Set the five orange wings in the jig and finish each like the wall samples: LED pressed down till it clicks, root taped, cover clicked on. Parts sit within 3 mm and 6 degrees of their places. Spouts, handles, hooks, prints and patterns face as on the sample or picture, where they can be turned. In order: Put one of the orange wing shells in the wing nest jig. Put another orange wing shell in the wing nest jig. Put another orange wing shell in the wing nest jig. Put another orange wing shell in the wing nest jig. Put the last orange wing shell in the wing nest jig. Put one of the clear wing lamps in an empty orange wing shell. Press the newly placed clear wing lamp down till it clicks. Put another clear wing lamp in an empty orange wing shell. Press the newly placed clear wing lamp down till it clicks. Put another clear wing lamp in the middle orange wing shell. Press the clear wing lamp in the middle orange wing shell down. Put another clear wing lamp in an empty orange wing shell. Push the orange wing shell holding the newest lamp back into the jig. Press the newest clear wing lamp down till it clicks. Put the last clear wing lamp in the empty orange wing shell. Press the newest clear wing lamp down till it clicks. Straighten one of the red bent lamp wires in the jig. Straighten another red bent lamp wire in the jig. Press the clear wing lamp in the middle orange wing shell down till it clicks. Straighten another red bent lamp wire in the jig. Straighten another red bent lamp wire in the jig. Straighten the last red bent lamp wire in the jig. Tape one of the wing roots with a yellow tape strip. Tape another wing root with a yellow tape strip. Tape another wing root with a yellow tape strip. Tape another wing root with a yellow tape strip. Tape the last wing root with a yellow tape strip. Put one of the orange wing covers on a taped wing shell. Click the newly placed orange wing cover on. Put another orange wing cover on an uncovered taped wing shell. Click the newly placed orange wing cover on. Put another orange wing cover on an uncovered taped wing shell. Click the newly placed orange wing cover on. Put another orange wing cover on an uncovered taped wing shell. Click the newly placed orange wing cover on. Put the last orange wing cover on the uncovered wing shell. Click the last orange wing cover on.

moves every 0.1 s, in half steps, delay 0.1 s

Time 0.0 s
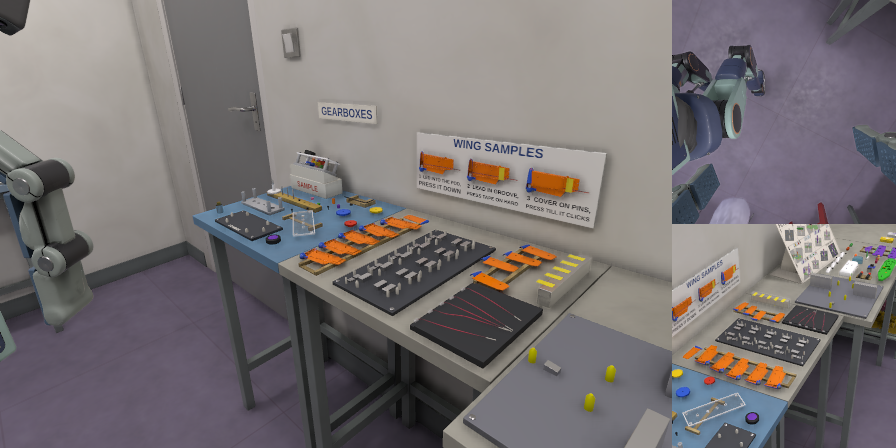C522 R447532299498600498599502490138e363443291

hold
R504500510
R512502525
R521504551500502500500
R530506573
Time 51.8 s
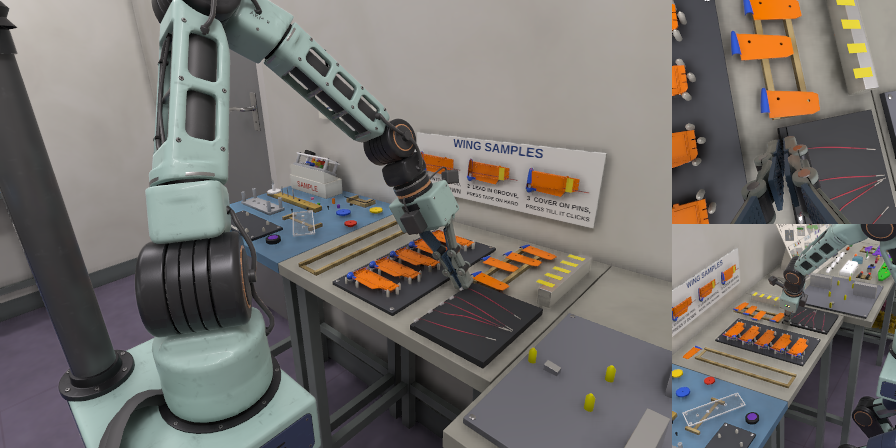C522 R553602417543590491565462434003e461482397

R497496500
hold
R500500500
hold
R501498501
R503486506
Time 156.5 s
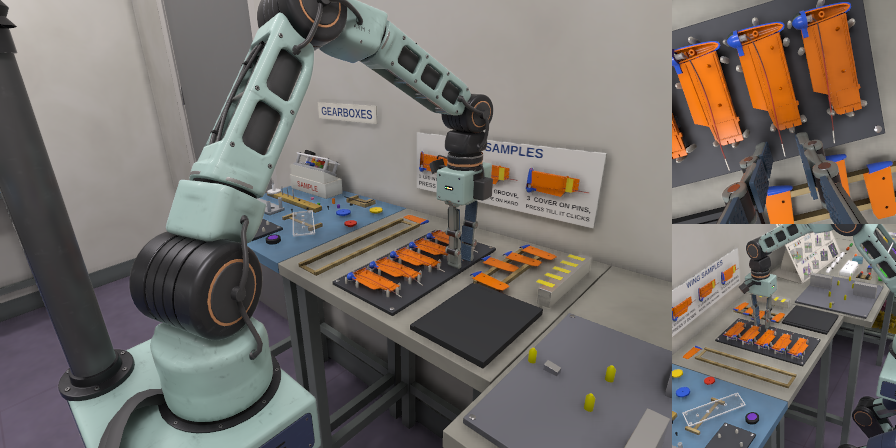C522 R559602440499600500575500566030e494490399

R503480506
R504472507
R503470506
R501478504
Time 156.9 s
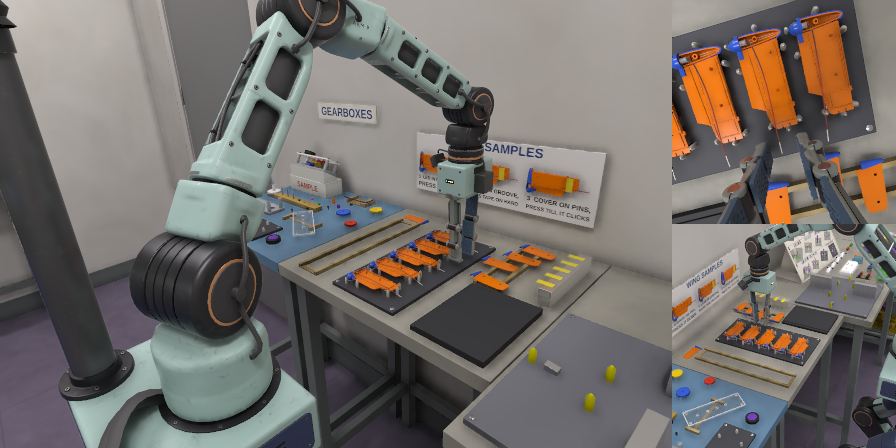C522 R560598441499600500575500566030e494490398

hold
hold
hold
hold
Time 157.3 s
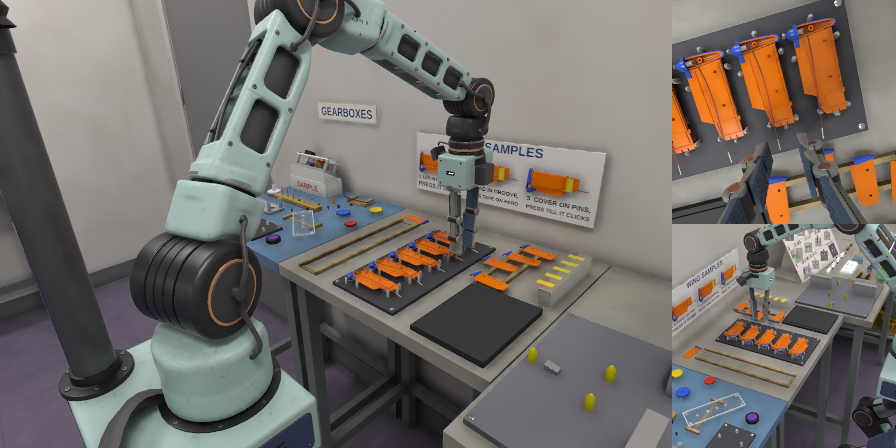C522 R560595441499600500575500566030e493489398

R514502511500500500488
R527504524
R537512533
R540516536
R529524525
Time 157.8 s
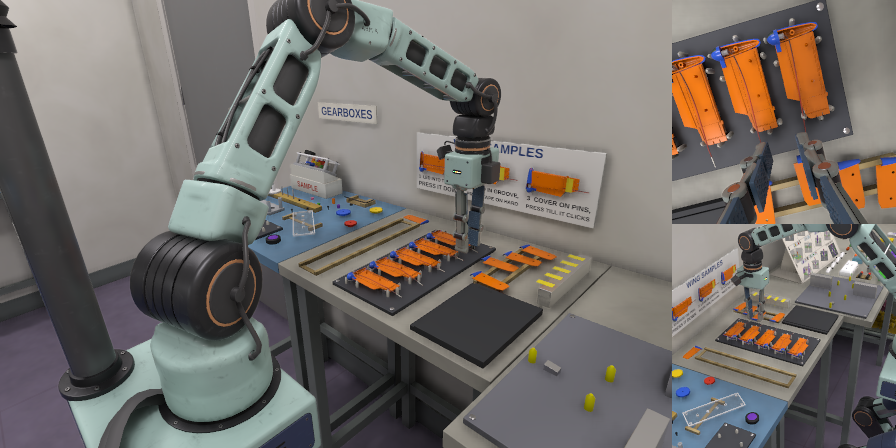C522 R565596446499600500575501566030e497494401

R513528510
R503518503
R501506501
R500500500
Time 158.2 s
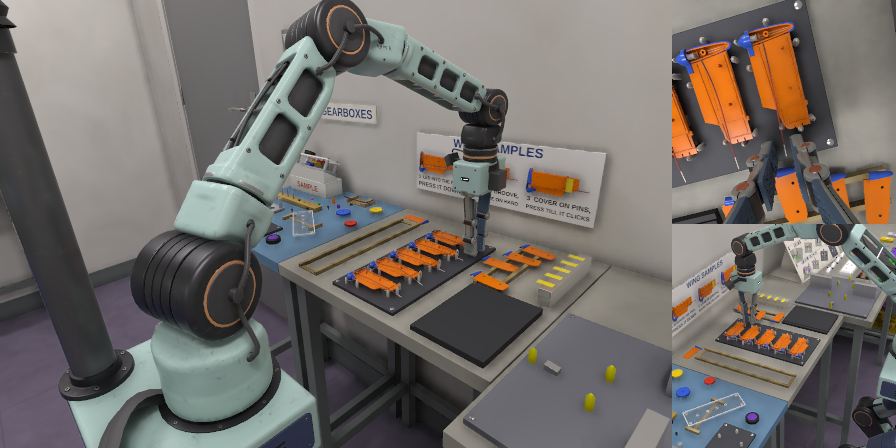C522 R569601449499600500575501566018e501499404

R500500500500500500482
hold
hold
hold
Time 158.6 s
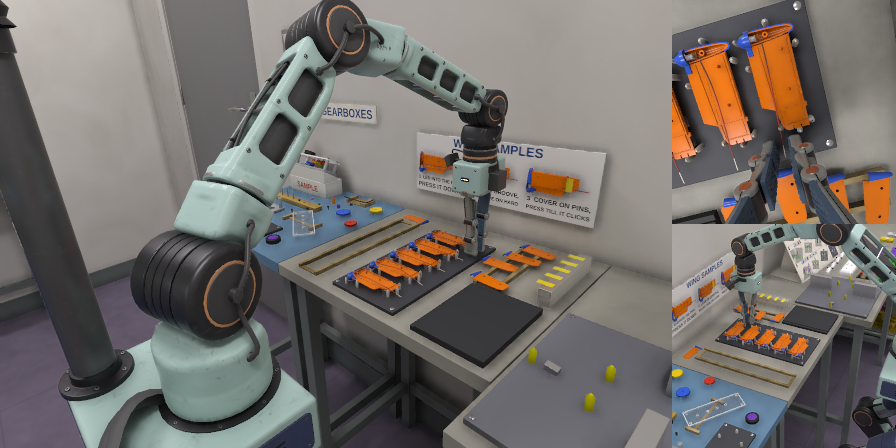C522 R569601449499600500575501566009e501499404

hold
hold
hold
hold
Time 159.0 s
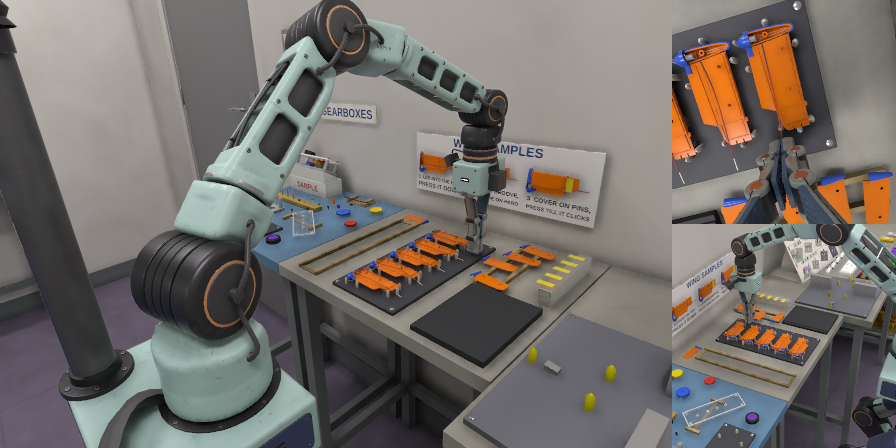C522 R569601449499600500575501566000e501499404

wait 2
R501490499
R503480500e494496503
R507488504
R511506508
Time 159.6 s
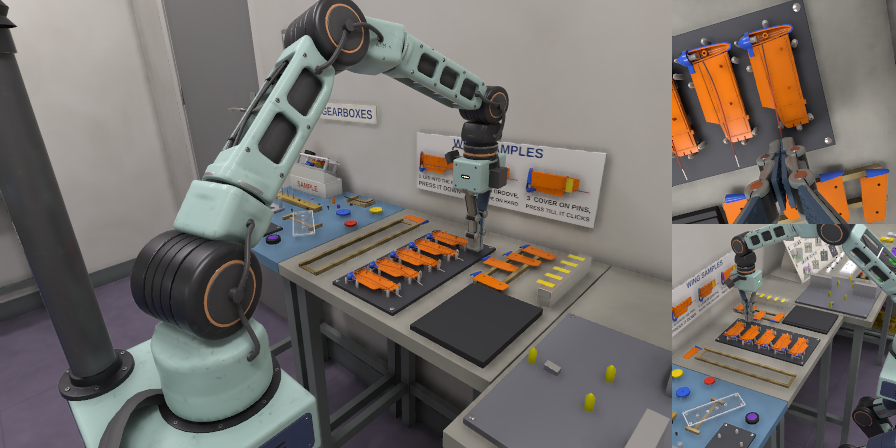C522 R569599449499600500575501566000e501498404

R511514503
R508512497
R508508491
R507506490
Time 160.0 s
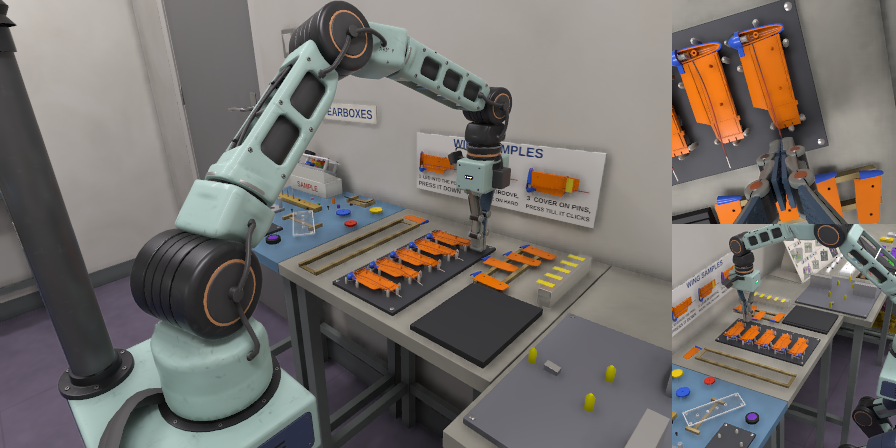C522 R571601450499600500575501566000e503500405

R501504496
R497502503
R497500506
R497500506
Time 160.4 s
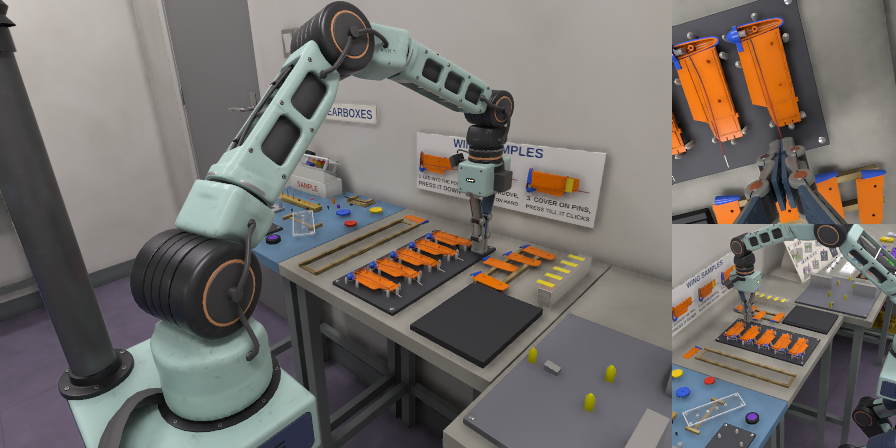C522 R571602449499600500575501566000e503500405

R497500503
hold
hold
R500500500500500500530
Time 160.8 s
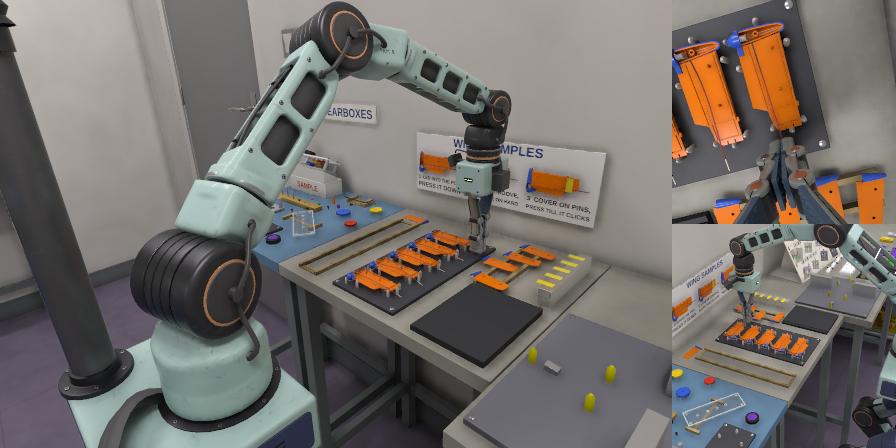C522 R571602450499600500575501566000e503501406

hold
hold
hold
hold
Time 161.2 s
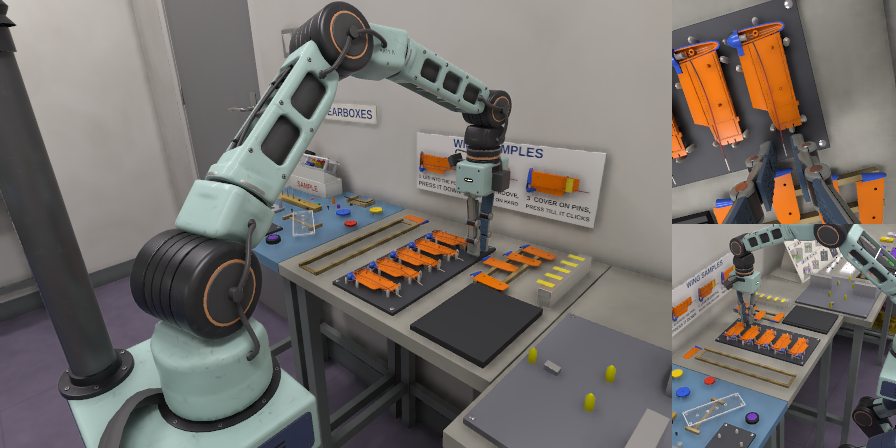C522 R571602450499600500575501566026e503501406

hold
R500498500
R501486504
R503474506
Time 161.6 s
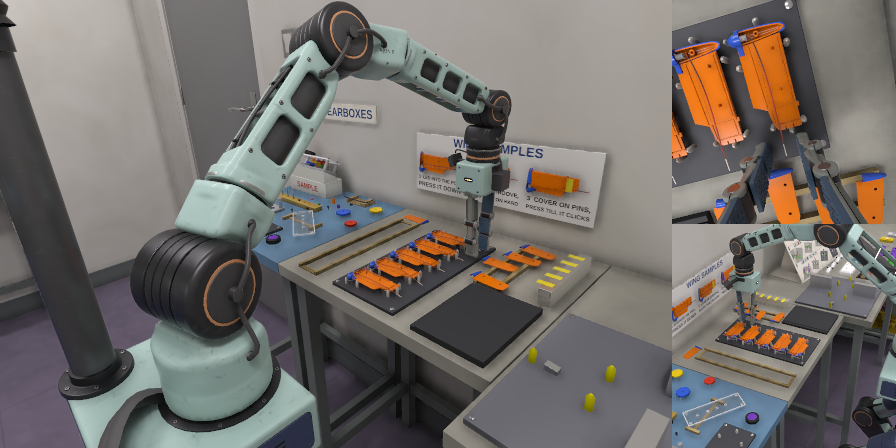C522 R571601450499600500575501566030e503500406

R503470506
R504474507
R501484504
hold
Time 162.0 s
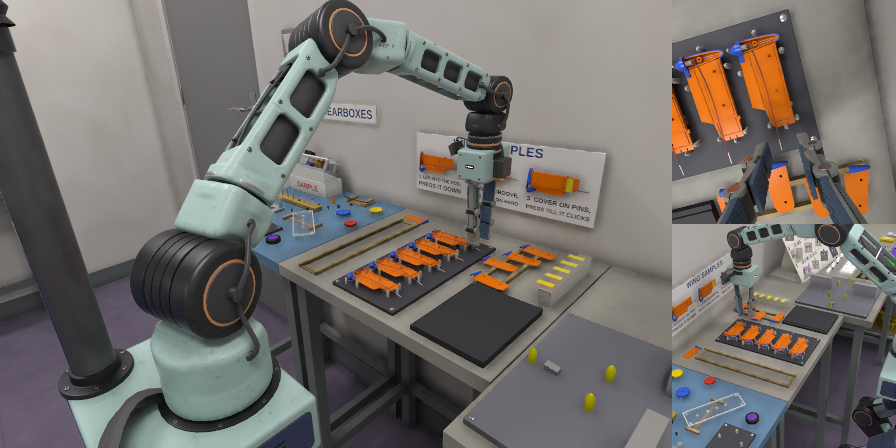C522 R572595452499600500575501566030e502500405

R500500500
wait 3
R514496491501500501489
R534490480
R557484467503500503500
